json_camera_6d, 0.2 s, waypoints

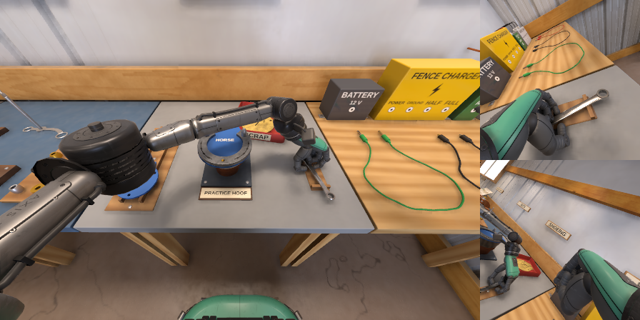R 405 -86 260, -40 13 91, -46 -89 -7, 0, tips 21 44 80, 17 47 124, 6 44 74, -10 40 67, -22 39 60. L 206 31 482, 6 81 58, -98 16 -13, 9, tips 18 -30 106, 18 -64 108, 6 -44 74, -10 -40 66, -21 -39 60. Base. Head 0 34. Camera 373, 0 -68 -73
{"right": {"position": [0.405, -0.086, 0.260], "rotation": [-0.795, 0.441, -0.416, -0.456, -0.887, -0.070], "gripper": 0.000, "thumb": [0.021, 0.044, 0.080], "index": [0.017, 0.047, 0.124], "middle": [0.006, 0.044, 0.074], "ring": [-0.010, 0.040, 0.067], "little": [-0.022, 0.039, 0.060]}, "left": {"position": [0.206, 0.031, 0.482], "rotation": [0.203, 0.559, -0.804, -0.978, 0.162, -0.133], "gripper": 0.009, "thumb": [0.018, -0.030, 0.106], "index": [0.018, -0.064, 0.108], "middle": [0.006, -0.044, 0.074], "ring": [-0.010, -0.040, 0.066], "little": [-0.021, -0.039, 0.060]}, "base": [0.000, 0.000, 0.000], "head": [-0.001, 0.600]}

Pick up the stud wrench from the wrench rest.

{"right": {"position": [0.404, -0.086, 0.260], "rotation": [-0.795, 0.441, -0.416, -0.456, -0.887, -0.069], "gripper": 0.000, "thumb": [0.021, 0.044, 0.080], "index": [0.017, 0.047, 0.125], "middle": [0.006, 0.044, 0.074], "ring": [-0.010, 0.040, 0.067], "little": [-0.022, 0.039, 0.060]}, "left": {"position": [0.205, 0.031, 0.484], "rotation": [0.208, 0.556, -0.805, -0.977, 0.163, -0.139], "gripper": 0.006, "thumb": [0.018, -0.031, 0.106], "index": [0.019, -0.059, 0.108], "middle": [0.006, -0.044, 0.074], "ring": [-0.010, -0.041, 0.066], "little": [-0.021, -0.039, 0.060]}, "base": [0.000, 0.000, 0.000], "head": [-0.001, 0.600]}
